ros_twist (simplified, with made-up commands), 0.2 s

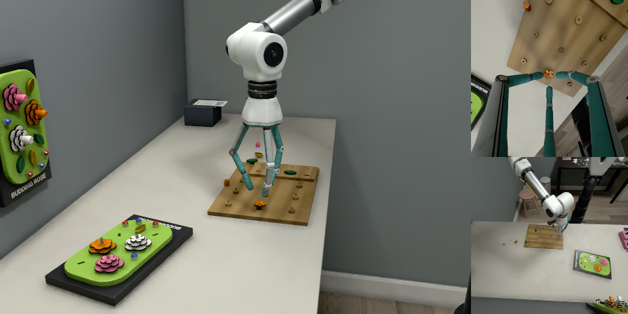R 439 -257 845, 0 0 -100, -100 1 0, 32, tips 0 -22 200, 19 11 200, -19 11 200. Base. Camera 243 655 1260, 25 -90 -35, -96 -27 -1

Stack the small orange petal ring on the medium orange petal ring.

twist: {linear: {x: 0.000, y: 0.004, z: -0.051}, angular: {x: 0.00, y: 0.00, z: 0.00}}
gripper: {position: 0.032}
thumb: {thumb_x: 0.000, thumb_y: 0.000, thumb_z: 0.000}
index: {index_x: 0.000, index_y: 0.000, index_z: 0.000}
middle: {middle_x: 0.000, middle_y: 0.000, middle_z: 0.000}
cmd_vel: {linear: {x: 0.000, y: 0.000}, angular: {z: 0.00}}
